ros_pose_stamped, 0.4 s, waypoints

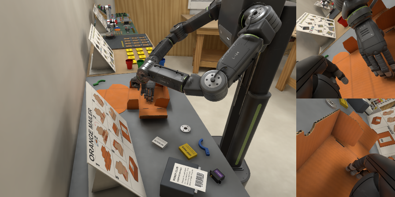R 484 4 814, 1 1 -100, 9 100 1, 81, tips 13 -10 103, 18 89 104, 3 90 105, -11 90 102, -24 88 86. L 548 108 913, 8 -2 -100, -40 91 -5, 21, tips 13 -16 104, 13 -63 105, 6 -36 63, -8 -34 55, -18 -33 50. Base. Camera 496 975 1463, 1 -82 -57, -100 -1 -1
right_pose: {position: {x: 0.4842, y: 0.0042, z: 0.8139}, orientation: {x: 0.044, y: 0.999, z: 0.003, w: 0.007}}
right_gripper: {position: 0.0806}
right_thumb: {thumb_x: 0.0126, thumb_y: -0.0104, thumb_z: 0.1028}
right_index: {index_x: 0.0177, index_y: 0.0889, index_z: 0.1043}
right_middle: {middle_x: 0.0035, middle_y: 0.0897, middle_z: 0.1051}
right_ring: {ring_x: -0.0106, ring_y: 0.0899, ring_z: 0.1022}
right_little: {little_x: -0.0237, little_y: 0.0881, little_z: 0.0856}
left_pose: {position: {x: 0.5482, y: 0.1079, z: 0.9130}, orientation: {x: -0.206, y: 0.978, z: -0.020, w: 0.038}}
left_gripper: {position: 0.0212}
left_thumb: {thumb_x: 0.0125, thumb_y: -0.0157, thumb_z: 0.1042}
left_index: {index_x: 0.0129, index_y: -0.0628, index_z: 0.1051}
left_middle: {middle_x: 0.0056, middle_y: -0.0363, middle_z: 0.0627}
left_ring: {ring_x: -0.0084, ring_y: -0.0337, ring_z: 0.0554}
left_little: {little_x: -0.0180, little_y: -0.0329, little_z: 0.0502}
base: {forward: 0.0000, left: 0.0000, turn_left: 0.000}

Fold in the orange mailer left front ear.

right_pose: {position: {x: 0.4829, y: 0.0038, z: 0.8019}, orientation: {x: 0.041, y: 0.999, z: -0.020, w: 0.000}}
right_thumb: {thumb_x: 0.0127, thumb_y: -0.0106, thumb_z: 0.1028}
right_index: {index_x: 0.0177, index_y: 0.0888, index_z: 0.1044}
right_middle: {middle_x: 0.0032, middle_y: 0.0962, middle_z: 0.1058}
right_ring: {ring_x: -0.0105, ring_y: 0.0899, ring_z: 0.1023}
right_little: {little_x: -0.0231, little_y: 0.0878, little_z: 0.0857}
left_pose: {position: {x: 0.5967, y: 0.1207, z: 0.9053}, orientation: {x: -0.058, y: 0.998, z: -0.003, w: 0.030}}
left_gripper: {position: 0.0218}
left_thumb: {thumb_x: 0.0124, thumb_y: -0.0159, thumb_z: 0.1039}
left_index: {index_x: 0.0128, index_y: -0.0626, index_z: 0.1052}
left_middle: {middle_x: 0.0056, middle_y: -0.0364, middle_z: 0.0619}
left_ring: {ring_x: -0.0088, ring_y: -0.0339, ring_z: 0.0548}
left_little: {little_x: -0.0180, little_y: -0.0329, little_z: 0.0503}
